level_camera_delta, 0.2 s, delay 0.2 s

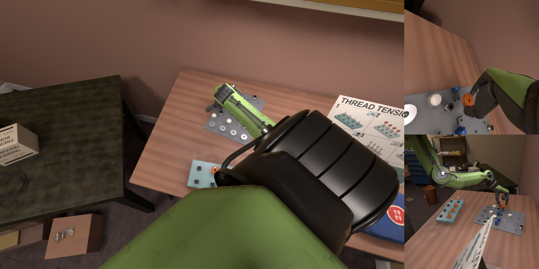R 103 720 561, 33 94 11, -30 -1 95, 17, tips 15 24 124, 15 68 126, 7 44 64, -10 42 56. Base. Head -40 62. Camera 785, 0 88 47, 100 0 0

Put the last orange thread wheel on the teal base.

R467487408499474500485t501513497i502487497m500500499r500501499 B500500500 E500500
